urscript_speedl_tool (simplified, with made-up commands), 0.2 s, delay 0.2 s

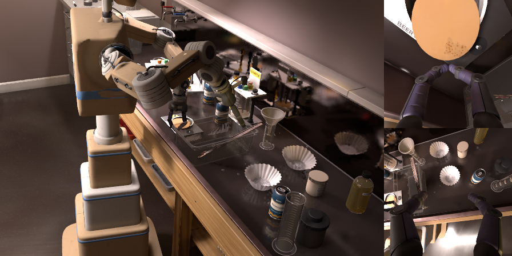R 206 690 1293, 48 82 31, 29 18 -94, 84, tips 0 -51 146, 0 50 146. L -7 1024 1741, -4 99 -10, 95 0 -32, 0, tips 0 9 145, 0 -4 146. Base. Camera 1059, 3 50 86, 100 -7 0

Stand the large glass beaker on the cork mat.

right: speedl(in_tool([0.000, 0.000, 0.000, 0.00, 0.00, 0.00]), a=5)
right: rq_move(84)
right: set_thumb([0.000, 0.000, 0.000])
right: set_index([0.000, 0.000, 0.000])
left: speedl(in_tool([0.035, 0.001, -0.002, 0.00, 0.00, 0.00]), a=5)
left: rq_move(255)
left: set_thumb([0.000, 0.000, 0.000])
left: set_index([0.000, 0.000, 0.000])
set_base([0.000, 0.000, 0.00])
